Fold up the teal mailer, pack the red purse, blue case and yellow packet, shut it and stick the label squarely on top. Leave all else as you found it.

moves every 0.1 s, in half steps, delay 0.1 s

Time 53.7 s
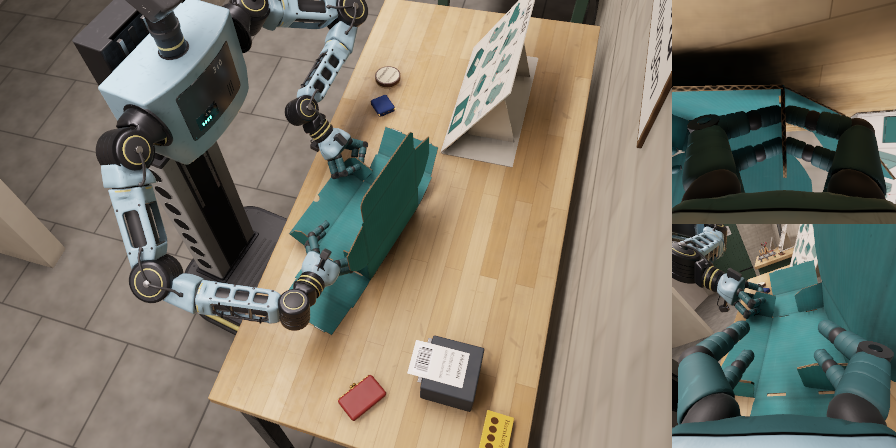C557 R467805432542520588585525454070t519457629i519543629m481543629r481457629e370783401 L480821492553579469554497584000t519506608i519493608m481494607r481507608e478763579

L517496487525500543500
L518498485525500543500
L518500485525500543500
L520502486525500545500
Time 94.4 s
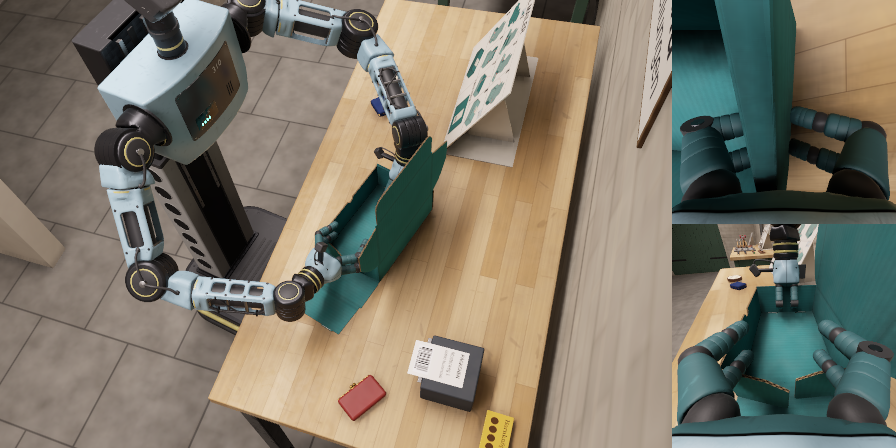C557 R472808433557521579581501441071t519457629i519543629m481542629r481456629e367787404 L507831477492599489557514581005t519511607i519490605m481490606r481511605e483760553

Rm500502501 L501520503516500491500t500501501i500502498m500502498r500499501
Rr500501501 L499526502516500491500i500501499m500502499r500500502
Rr500501501 L500530500t500501501m500501500r500501502
L499526502i500500501
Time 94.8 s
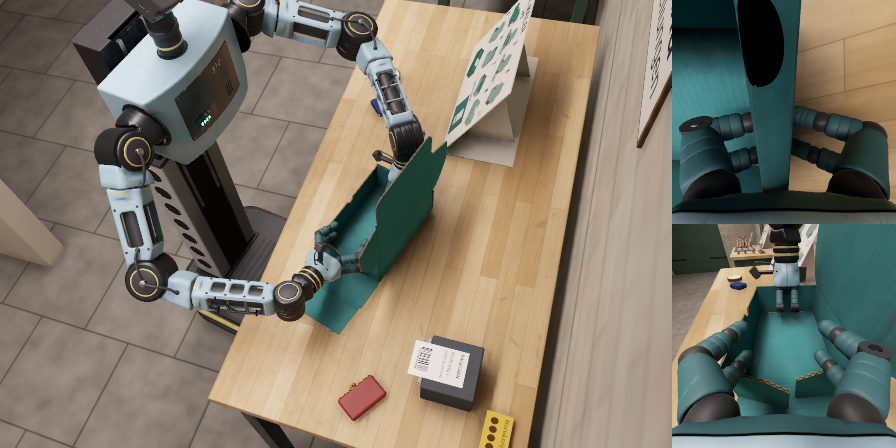C557 R472808433557521579581500441071t519457629i519543629m481543629r481457629e367786404 L507832478497600495557505582007t519513607i519490604m481490605r481512607e483760550

L499524502i500499502m500499502r500499500
L499524502504500499500i500499503r500499500
Li500499502m500499502
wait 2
Lr500500501
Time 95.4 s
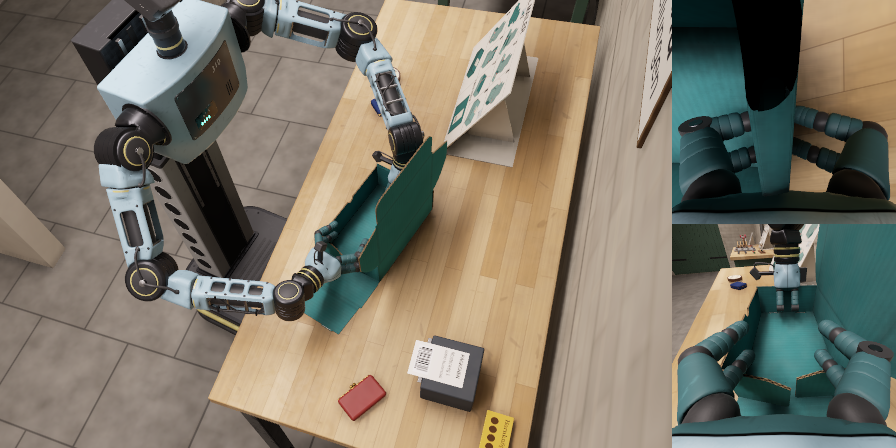C557 R472808433557521579581500441071t519457629i519543629m481544630r481458629e367787404 L507832478498600496558505582009t519513608i519488607m481488607r481512608e483760550

L498526499t500501500i500499501m500499501r500501501
Lt500502501i500497502m500497502r500503502
Rr500499500 Li500496502m500496502r500504501
Rm500499500 Lt500502501
Lr500502501
hold
